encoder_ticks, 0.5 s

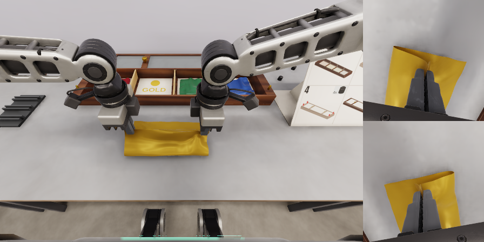R joints 107 26 -113 117 97 -70 -4, 352 -66 62, 0 0 -100, -100 0 0, 2. L joints 98 46 -104 123 90 -80 -14, 355 151 62, -1 0 -100, 100 0 -1, 2. Torso joints 321. Base. Head 0 52. Camera 115 0 407, 62 0 -79, 0 -100 0
3262,2343,767,3376,3154,1251,2006,2,3161,2570,866,3446,3077,1136,1893,2,321,0,0,2048,2049,2639

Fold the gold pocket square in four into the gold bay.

3203,2322,741,3284,3114,1278,1950,4,3100,2541,852,3355,3026,1172,1841,2,323,0,0,2048,2050,2639
